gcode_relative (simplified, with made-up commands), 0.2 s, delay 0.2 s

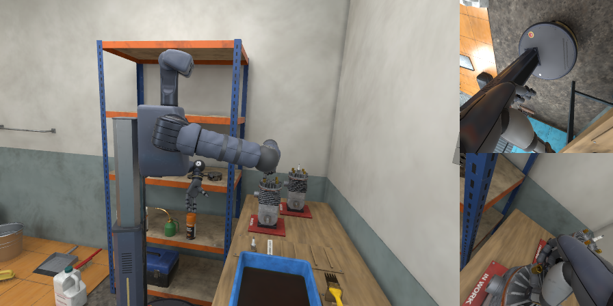R 546 138 253, -1 0 -100, 40 92 0, 12, tips 18 28 106, 17 66 108, 7 43 74, -10 40 66, -21 39 60. L 199 149 119, 26 -88 -40, 57 -20 80, 96, tips 15 12 123, 21 -106 124, 4 -106 125, -13 -107 122, -28 -104 102. Base. Camera 116 -969 602, 20 96 -18, 98 -19 5

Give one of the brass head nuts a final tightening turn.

T1 G91 G1 X0.0 Y0.0 Z0.0 A0.0 B0.0 C0.0 S8.3
T1 M100 (thumb) -0.9 2.9 0.1
T1 M100 (index) 0.0 -3.8 0.1
